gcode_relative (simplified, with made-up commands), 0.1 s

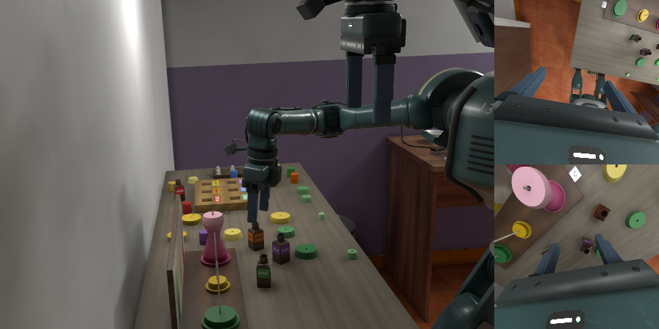R 507 -202 128, 8 -5 -100, -44 -90 0, 68. L 395 222 435, 0 0 -100, 0 -100 0, 110. Base. Camera 612 898 554, -7 -96 -27, -100 9 -4

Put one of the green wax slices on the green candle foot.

T1 G91 G1 X-20.5 Y-4.2 Z-4.3 A-0.8 B-1.5 C1.1 S67.7
